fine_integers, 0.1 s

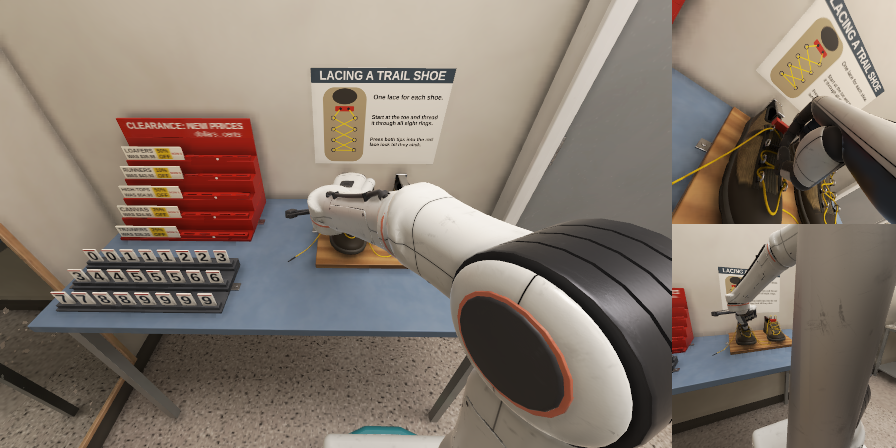R 690 122 104, 42 -22 -88, 88 -13 45, 0, tips 24 58 155, 27 75 157, 10 64 89, -14 61 80, -31 59 72. Base. Camera 27 158 587, 78 1 -63, 2 -100 0
69016,12157,10424,20584,17087,2642,0,2404,5761,15519,2667,7460,15735,956,6384,8910,-1426,6113,7953,-3103,5949,7230,0,0,0

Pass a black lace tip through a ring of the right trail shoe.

69083,12478,10433,20580,17083,2652,0,2707,7820,14306,3068,5601,14494,953,6307,8880,-1449,6156,7919,-3040,5944,7230,0,-3,-1
